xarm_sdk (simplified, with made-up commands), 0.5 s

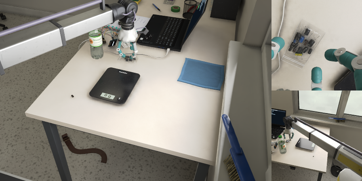R 492 753 791, 0 0 -100, 2 -100 0, 55, tips 0 -63 147, 20 11 147, -18 10 147. Camera 865 -307 1544, -22 72 -66, 95 30 1
arm.set_servo_cartesian([491.9, 753.4, 791.4, -179.8, -0.2, 1.4])
arm.set_gripper_position(328)
arm.move_thumb(0.0, -62.5, 146.6)
arm.move_index(19.7, 11.5, 146.7)
arm.move_middle(-18.0, 10.3, 146.8)

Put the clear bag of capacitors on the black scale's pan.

arm.set_servo_cartesian([491.9, 753.2, 752.3, -179.8, -0.2, 1.4])
arm.set_gripper_position(321)
arm.move_thumb(0.0, -62.8, 146.6)
arm.move_index(17.7, 10.5, 146.7)
arm.move_middle(-18.0, 10.2, 146.9)
